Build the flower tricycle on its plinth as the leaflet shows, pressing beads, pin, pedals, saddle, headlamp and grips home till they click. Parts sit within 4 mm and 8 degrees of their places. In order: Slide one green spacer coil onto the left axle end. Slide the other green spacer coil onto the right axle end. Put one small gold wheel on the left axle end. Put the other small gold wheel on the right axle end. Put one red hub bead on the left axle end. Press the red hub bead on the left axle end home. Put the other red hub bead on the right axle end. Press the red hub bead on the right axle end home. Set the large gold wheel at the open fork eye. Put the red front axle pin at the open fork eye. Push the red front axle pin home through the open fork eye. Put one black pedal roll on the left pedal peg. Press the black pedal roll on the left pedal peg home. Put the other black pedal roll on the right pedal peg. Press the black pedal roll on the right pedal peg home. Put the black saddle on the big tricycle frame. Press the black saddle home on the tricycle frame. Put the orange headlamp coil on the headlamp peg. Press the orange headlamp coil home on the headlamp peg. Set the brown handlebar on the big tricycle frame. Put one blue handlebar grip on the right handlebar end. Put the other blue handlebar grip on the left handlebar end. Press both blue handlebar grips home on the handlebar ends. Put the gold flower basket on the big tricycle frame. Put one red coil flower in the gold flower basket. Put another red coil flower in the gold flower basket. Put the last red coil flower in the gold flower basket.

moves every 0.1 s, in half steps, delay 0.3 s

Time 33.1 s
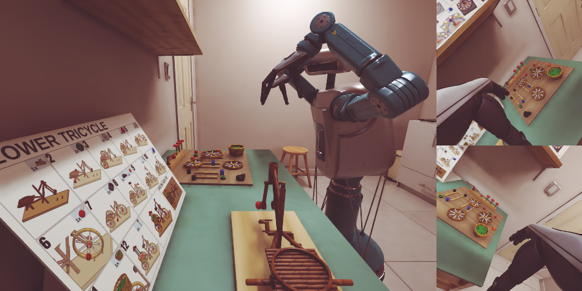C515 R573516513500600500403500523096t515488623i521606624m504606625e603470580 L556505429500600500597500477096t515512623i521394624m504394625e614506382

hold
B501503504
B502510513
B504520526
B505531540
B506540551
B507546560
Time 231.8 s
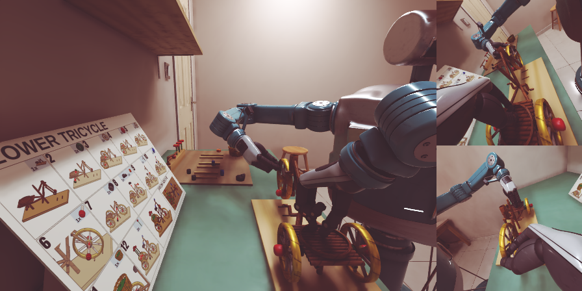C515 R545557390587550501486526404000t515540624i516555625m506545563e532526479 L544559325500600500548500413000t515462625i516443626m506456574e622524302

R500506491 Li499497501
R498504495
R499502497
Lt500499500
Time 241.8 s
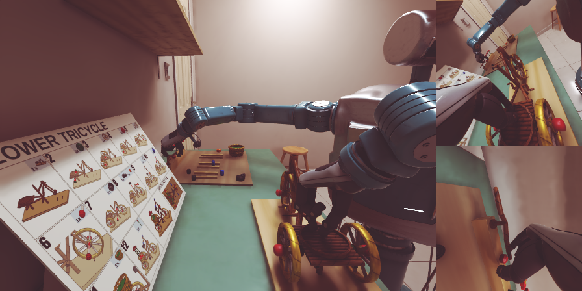C515 R452567458494582557400500491018t515524624i515570625m506544574e534525481 L544559325500600500548500413000t515462624i516444625m506456574e622524302

hold
Rt500504500i500497500 Lt500502501
R500502500
Rt500504500i500496500
Rt500503500i500496500 Lt500501501
Rt500503500 Li500497502
Rt500503500i500496500
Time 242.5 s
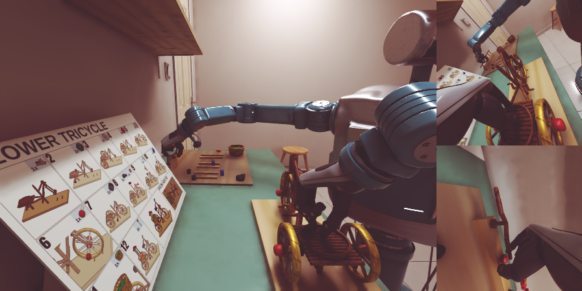C515 R452567458494582557400500490014t515527624i515568625m506544574e534525481 L544559325500600500548500413000t515463624i516444625m506456574e622524302

Rt500503500i500496500
Rt500503500i500496500 Li499497500
Rt500503500i500496500 Li499496500
Rt500499500i500499500 Lt500501500
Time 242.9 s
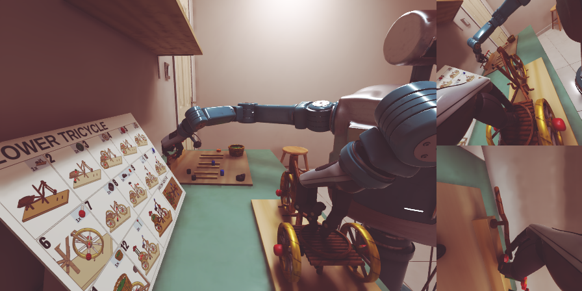C515 R452567458494582557400500490009t515530624i515564625m506544574e534525481 L544559325500600500548500413000t515463625i516444626m506456574e622524302

Rt501504499i501495499m500500499
Rt501509497i502491497m500500497 Lt500501500
Rt501513496i502489496
Rm500500497
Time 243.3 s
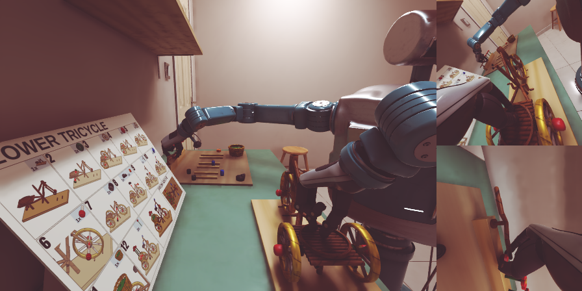C515 R452567458494582557400500490007t515531624i515562626m506544574e534525481 L544559325500600500548500413000t515463625i516443626m506456574e622524302

R498498499i501489496m500500497
R498492499t501512497m500500497
R500480500m500500497
R501466498m500500497 Lt500500499
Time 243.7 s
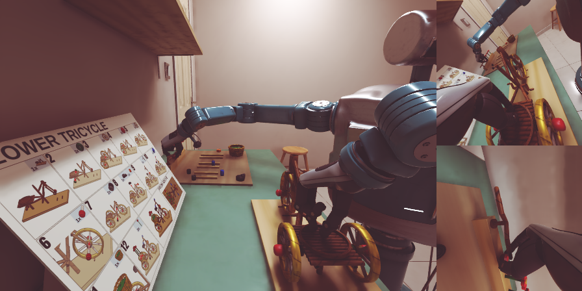C515 R452567458494582557400500490005t515533624i516560625m507544571e534525481 L544559325500600500548500413000t515463625i516443626m506456574e622524302

R503454497499498497500
R509450491500496496500m500500497
R524450482499492493500
R544454467498486490500m500500497 Lt500500501
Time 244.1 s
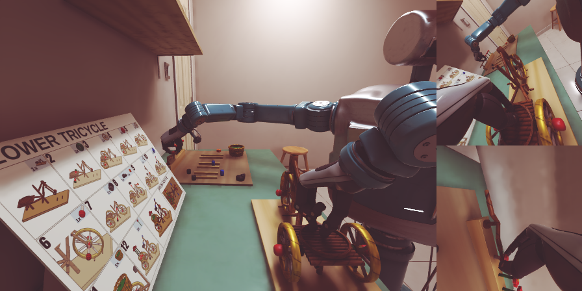C515 R453560458494582557401500490004t515533624i516560625m507544567e534524481 L544559325500600500548500413000t515463624i516444626m506456574e622524302

R563462454496478485500
R577468443495472482500
R582472436496470480500
R578478435498468481500
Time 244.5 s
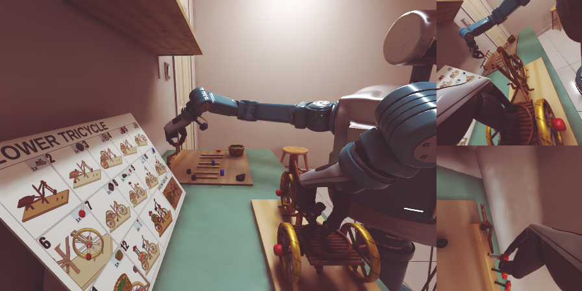C515 R459552453494583555402505482005t515533624i516560625m507544564e535523482 L544559326500600500548501413000t515463624i516444625m506456574e622524302

R569482430499464484500
R563484430498462486500
R558486430499462488500
R554490430501462489500
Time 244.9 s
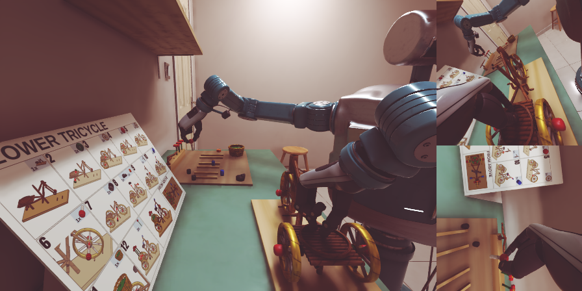C515 R476546440492585552410516460004t515533624i516560625m507544564e536522484 L544559325500600500548500413000t515463625i516443626m506456574e622524302

R548490429502462492500 Li499498501
R542492431502462495500
R538492436503460497500
R535494437505460498500e480496471 Li499497500
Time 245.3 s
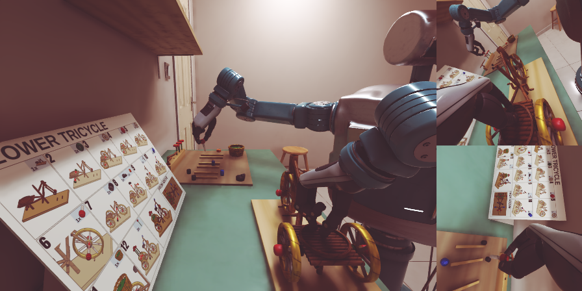C515 R489543423483586548428523434004t515533624i516560625m507544564e533522479 L544559325500600500548500413000t515463625i516443626m506456574e622524302

R533496438505462498500
R533496438505462498500 Lt500500499
R534498441504460500500
R534496445505460502500
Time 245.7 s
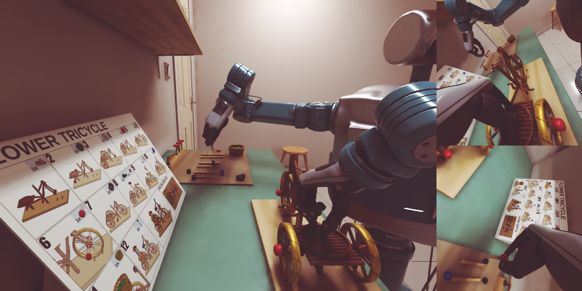C515 R496541409471585545450526417004t515533624i516560625m507544564e529522473 L544559325500600500548500413000t515463625i516443625m506456574e622524303

R536496450507462503500
R539498452510462502500 Lt500500501
R540500457512462503500
R536500459512462503500e488492468
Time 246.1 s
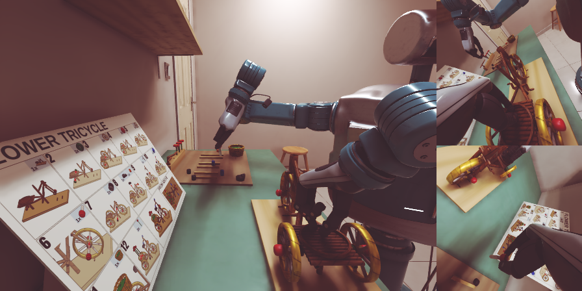C515 R502540399459583539472529409004t515533624i516560625m507544564e526522467 L544559326500600500548500413000t515463624i516444625m506456574e622524303

R532502468512464503500
R528502478514464502500
R522502486517466501500 Li499499501
R519502491519466502500
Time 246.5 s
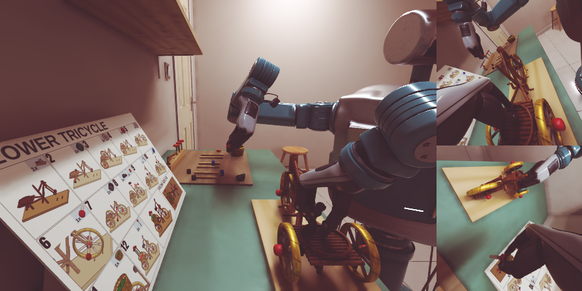C515 R510540389446578532500538407004t515533624i516560625m507544564e522521458 L544559325500600500548500413000t515462624i516443625m506456574e622524303

R518502495521466503500 Lt500501500
R517502497522466501500
R517502497522468501500 Lt500501500
R519504498522468501500 Li500498500
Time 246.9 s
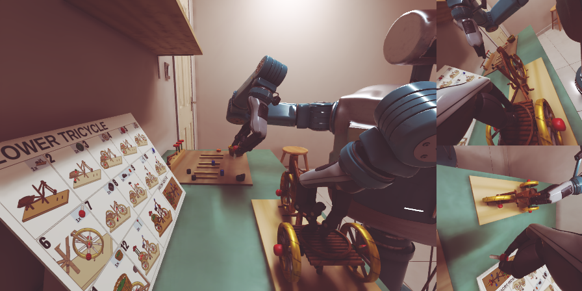C515 R514540387438573528519548415004t515533624i516560625m507544564e521521455 L544559326500600500548500413000t515462625i516444626m506456574e622524303

R517504497521466503500e499482488
R517504497522466501500e499478493
R517502497522466501500e499482488 Li499498500
R517502497520466500500e500484487
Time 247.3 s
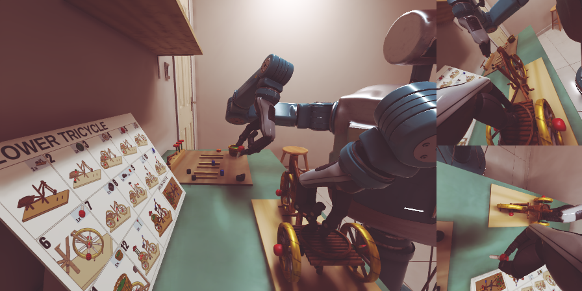C515 R518540386431569523538561430004t515533624i516560625m507544564e520520451 L544559326500600500548501413000t515463624i516444626m506456574e622524303

R517502497519468502500e501478489
R517502497521468503500e502470492
R517502497522466501500e503470488 Lt501501500
R516502499522466501500e504472486 Li500498501
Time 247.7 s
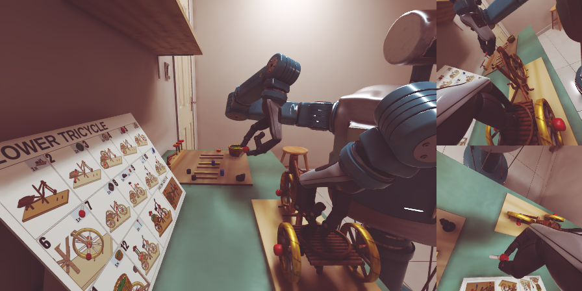C515 R521540385425565514552570452004t515533624i516560625m507544564e520516449 L544559326500600500548500413000t515462624i516443625m506456574e622524302

R516502499522466501500e502474490
R517502497520466500500e504474486
R521502497521468503500e505472485 Le498504499
R529504498521468503500e505472480 Lt500501500i499498501
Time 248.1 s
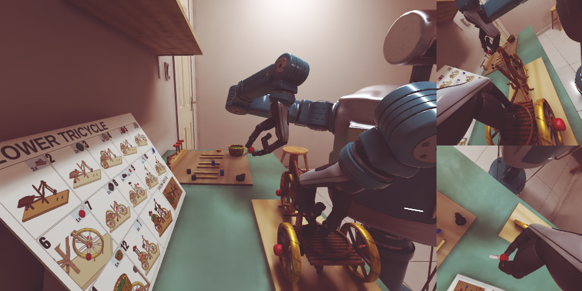C515 R525540385422562505559577477004t515533624i516560625m507544564e521510446 L544559326500600500548500413000t515463624i516444625m506456574e622524302

R544506500523468504500e509462471
R561510501523470506500e514452456
R575514499525472507500e518442440 Lt500500501
R579518496527472508500e525440426 Lt500499500
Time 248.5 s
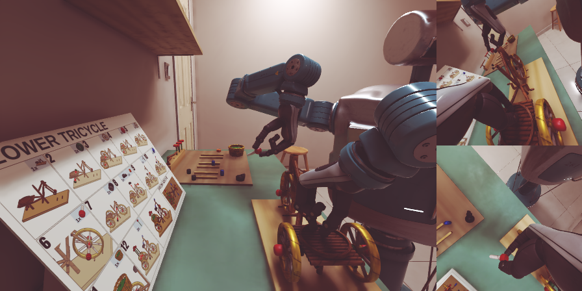C515 R531541384421561495560580504004t515533624i516560625m507544564e521504443 L544559326500600500548501413000t515463624i516444626m506456574e622524302

R575518495526472510500e530448415
R567522493527472508500e535462408
R558524489527474508500
R553526485527474508500e544474408
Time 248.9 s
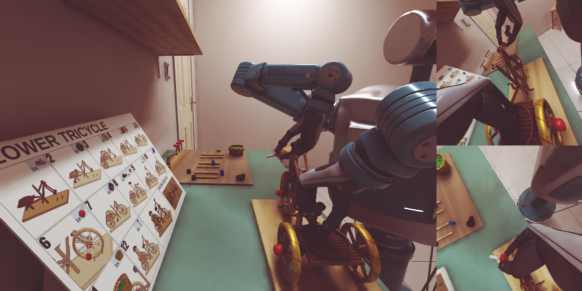C515 R546544383418557489551580531004t515533624i516560625m507544564e525493431 L544559326500600500548501413000t515463625i516444626m506456574e622524302

R549526480527472508500e554474410 Li499497500
R539528476527472508500e552490414
R530532472526474510500
R523536469528474511500
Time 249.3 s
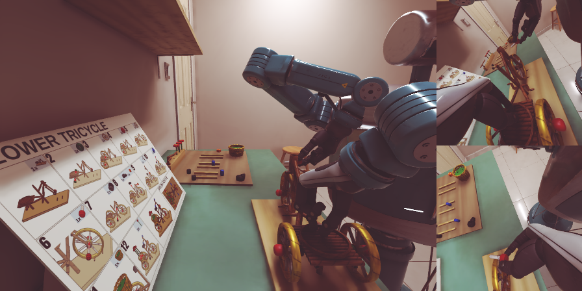C515 R558549381417553484537574556004t515533624i516560625m507544564e534486411 L544559326500600501548501412000t515463624i516444626m506456574e622524302

R519536469528474511500
R512538468526474510500
R503538470523478508500
R493536477517484506500
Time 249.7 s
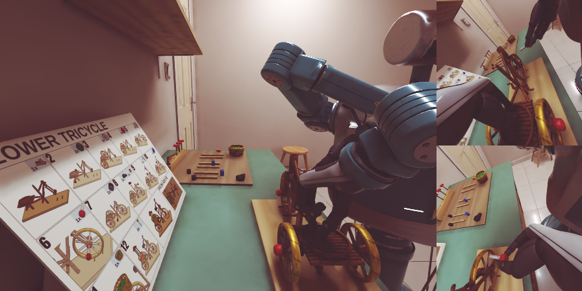C515 R565556374417551478516561577004t515533624i516560625m507544564e546488389 L544559326500600500548500413000t515462624i516443625m506456574e622524302

R484530486511488505500 Lt499501501
R481522494
R486514498502498501500
Li499498501
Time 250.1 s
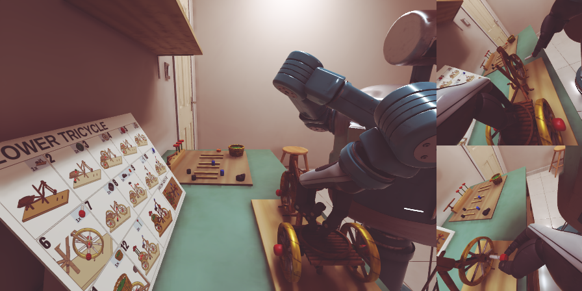C515 R565563369417550474504551586004t515533624i516560625m507544564e550493382 L544559326500600500548500413000t515462624i516443625m506456574e622524302

hold
R498500499 Lt499502500
hold
Lt499502500
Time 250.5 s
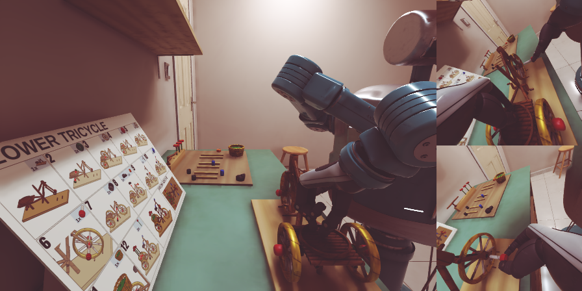C515 R563565368417549473502550587004t515533624i516560625m507544564e549496381 L544559326500600500548500413000t515462625i516444626m506456574e622524302

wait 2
R498500499501500503500
R496498500499500506500
R494498499500500509500
R492500498501500507500
R490500498500500504500
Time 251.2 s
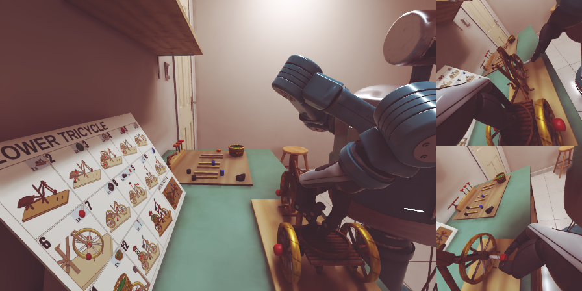C515 R562565368417548474501550587004t515533624i516560625m507544564e549496381 L544559326500600500548501413000t515463624i516444626m506456574e622524302

R489500499
R491500500
R493500501
Rt503513496i502490497m500501499
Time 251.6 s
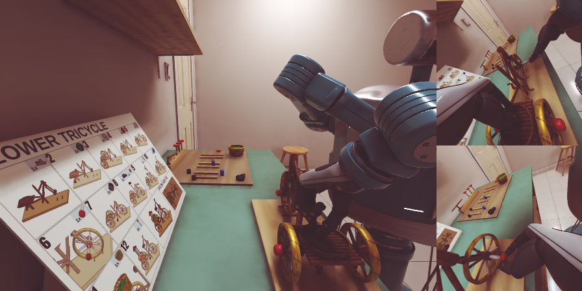C515 R561565368414545474499550587005t515533624i516560625m507544564e550496380 L544559326500600500548501413000t515463624i516444626m506456574e622524302

hold
hold
R501502498
R504502500
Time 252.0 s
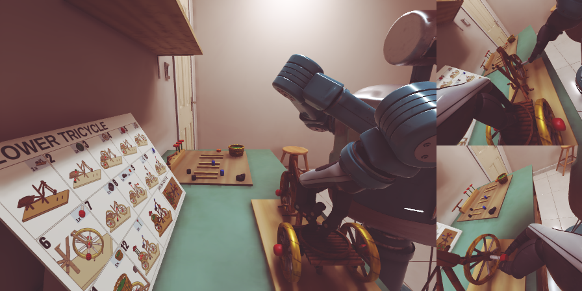C515 R560564369415545473499550587005t514533624i516560625m507545563e549495381 L544559326499600500549501413000t515463624i516444626m506456574e622524302

R507500499
R509500500 Lt500501500
hold
hold
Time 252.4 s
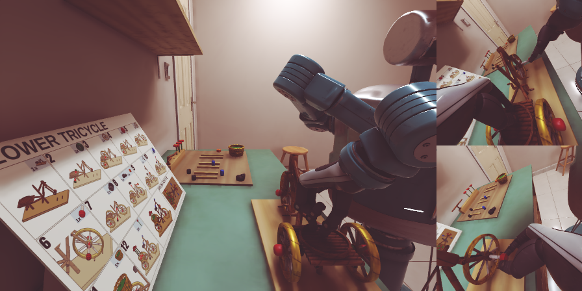C515 R561565369414545474499550587005t516533624i516561625m507545563e550496380 L544559326500600500548501413000t515463624i516444626m506456574e622524302

hold
R501500498
hold
Lt501500500
hold
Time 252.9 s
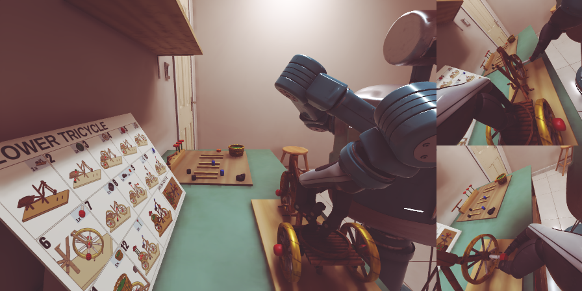C515 R562565369414545474499550587005t516533624i516561625m507545563e551496380 L544559326500600500548501413000t515463624i516444626m506456574e622524302

hold
R496502498501502494500 Lt500499500
R494500499499502488500e487492518
R494500499500502487500
R494500499501500489500
R492502498501500494500 Li500497500
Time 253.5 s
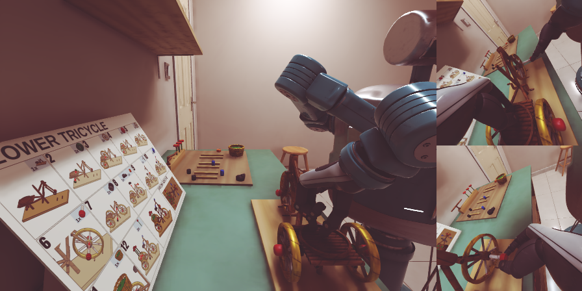C515 R562565368415546474500550587005t516533624i516561625m507545563e550496380 L544559326499600500548501413000t515463624i516444626m506456574e622524302

R489500499
R491500500
hold
hold
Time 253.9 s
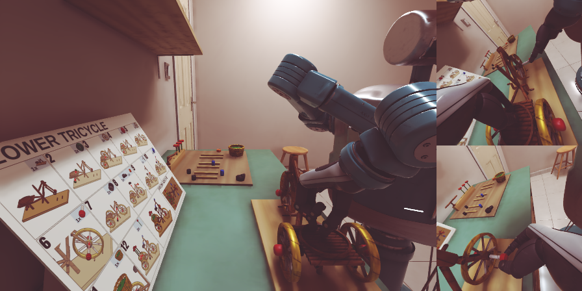C515 R561565368418552474505550587005t516533624i516561625m507545563e547495384 L544559326500600500548501413000t515463624i516444626m506456574e622524302

R498500499
hold
Li499499501
hold
R498502499 Lt499501501
R494502499
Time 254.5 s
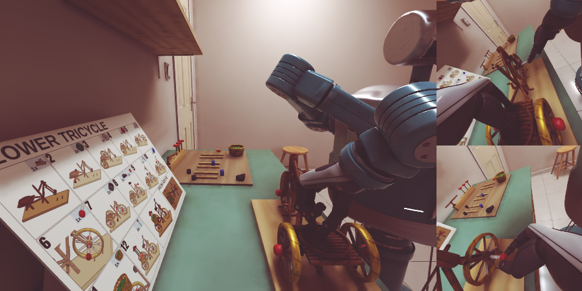C515 R559565368418552474505550587005t516533624i516561625m507545563e546495384 L544559325500600500549500413000t515462624i516443625m506456574e622524302

R489502499
R487500500
R487500500 Lt499502500
R487500499
R487500499
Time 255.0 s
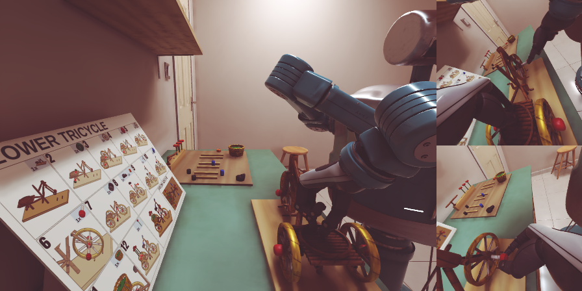C515 R558565368419552474505550587005t516533624i516561625m507545563e545495385 L544559325500600500548500413000t515462625i516443626m506456574e622524302

R489500499
hold
hold
R496500498t502509497i501491497
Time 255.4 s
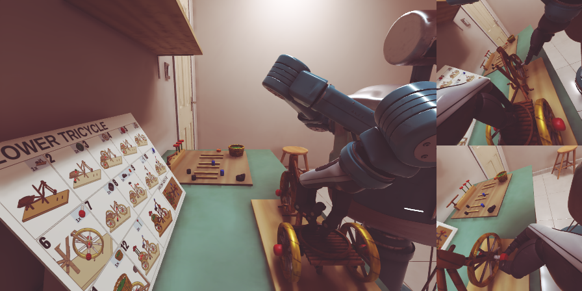C515 R556565368419552474505550587005t516533624i516561625m507545563e544495386 L544559326500600500549500413000t515462625i516444626m506456574e622524302

Rt500503499i500497499
Rt500499500i500501500
Rt500498500
Rt500498500i500501500
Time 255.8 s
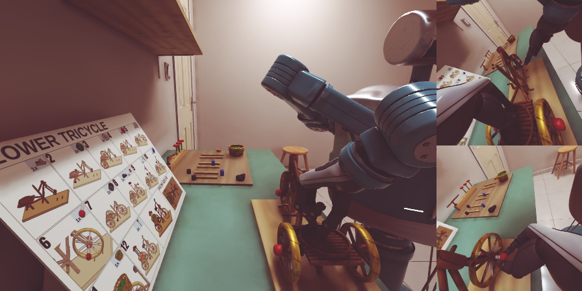C515 R556565369419552474505550587005t516534624i516561625m507545563e543495387 L544559326500600500549501413000t515463624i516444626m506456574e622524302

Rt500497500i500502500
Rt500494500i500506500m500500502
Rt500493501i500507500m500501504 Lt500502500
Ri500505500m500498507
Rm499498508
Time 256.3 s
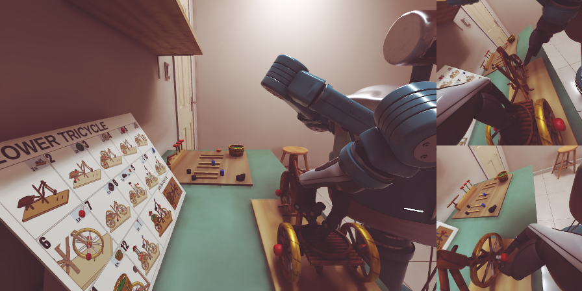C515 R556565368418552474505550587010t515530624i516564625m507545563e543494387 L544559326500600500549500413000t515463624i516444626m506456574e622524302

Rm499498507
R506500501t500499500
R513498501
R521492503501500498500i499500500
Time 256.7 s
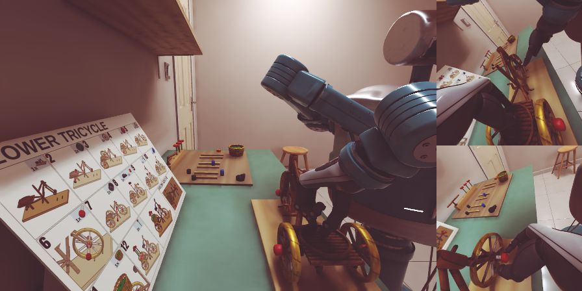C515 R556565368418552474505550587018t515524625i516570625m506543572e543494387 L544559326500600500548501413000t515464624i516444626m506456574e622524302

R528488506500502496500 Li500498500
R524482509500508491500 Lt499500500
R517476512500514487500
R501472516498520481500 L500508500
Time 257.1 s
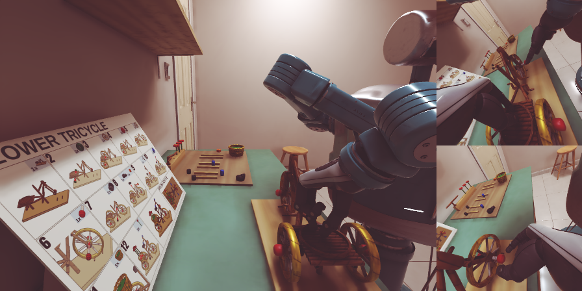C515 R559563369419553475505550587018t515524625i515571625m506543573e545494386 L544559326500600500548501413000t515464624i516444626m506456574e622524302

R490472517496524476500e470474557 L500504500
R484474517495524473500e469468567 L500502500
R484478515495524473500e467480566 L500500500
R487480514494524471500e467496562
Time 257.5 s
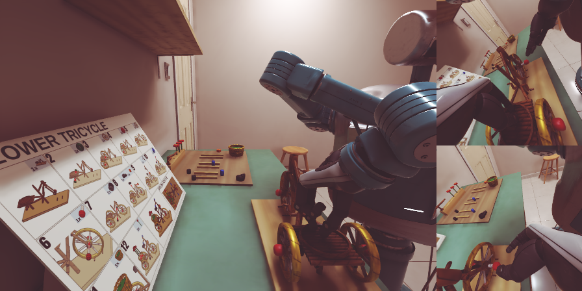C515 R562559372423561483520550584018t515524625i515571625m506543573e543492390 L544559325500600500549500413000t515463624i516443625m506456574e622524302

R490482513494524471500
R491484511491524472500 L499500502t500499500
R489488510490524473500 Lt501499500i499500501
R490488508488524473500
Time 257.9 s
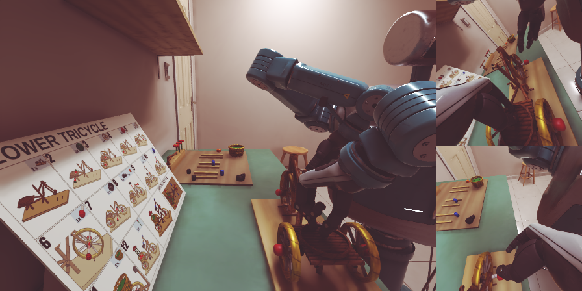C515 R559554376435576492545546576018t515524625i515571625m506543573e536488404 L544559325500600500548500413000t514463624i516443625m506456574e622524302

R490488507488522473500
R491490505486522474500
R490490502486522474500
R488490501485522475500
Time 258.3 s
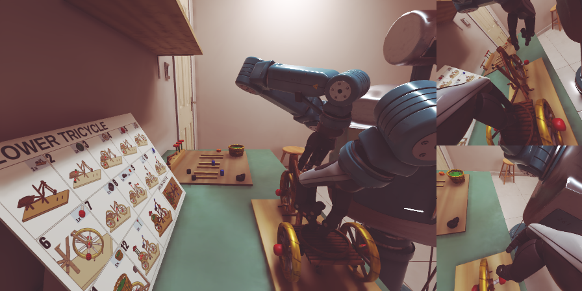C515 R558552378451587496566541563018t515524625i515571625m506543573e529491417 L544559326500600500548500413000t515463624i516444626m506456574e622523303

R489492499483522475500
R489494499483522475500 Li499499499
R487494500480522476500
R485492500480522477500
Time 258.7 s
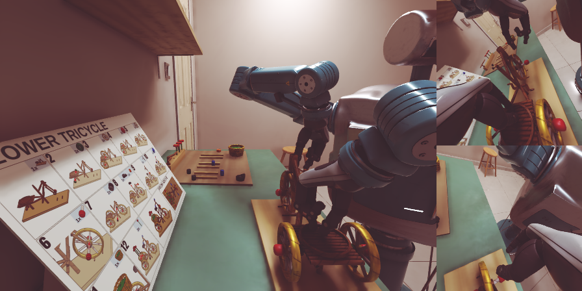C515 R556550378467594492582533547018t515524625i515571625m506543573e524496429 L544559326500600500548500413000t515463624i516444626m506456574e622523303

R483494499480522477500 Li499498500
R482496496480522477500
R479498497480522477500
R478500499479522479500
